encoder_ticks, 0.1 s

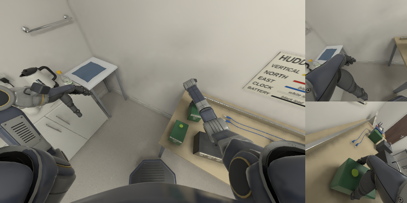R joints 21 45 -41 47 -4 -104 119, 529 -354 97, 0 0 -100, -40 -91 0, 91, tips 0 -3 123, 22 104 125, 4 100 125, -10 43 56, -22 42 51. L joints 69 43 -27 122 67 -115 17, 370 303 390, 0 -34 -94, -100 1 0, 96, tips 15 12 123, 21 -106 124, 4 -106 125, -13 -107 122, -28 -104 102. Torso joints 735. Base. Camera 102 1 767, 58 -1 -81, -2 -100 0
2286,2564,1580,2579,2005,867,3403,91,0,-3,123,22,104,125,4,100,125,-10,43,56,-22,42,51,2832,2533,1737,3441,2811,736,2244,96,15,12,123,21,-106,124,4,-106,125,-13,-107,122,-28,-104,102,735,0,0,2048

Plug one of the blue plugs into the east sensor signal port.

2280,2570,1582,2567,2008,870,3406,93,2,-7,123,23,104,124,4,103,125,-10,43,56,-21,42,51,2832,2533,1739,3441,2813,735,2244,96,15,12,123,21,-106,124,4,-106,125,-13,-107,122,-28,-104,102,735,0,0,2048
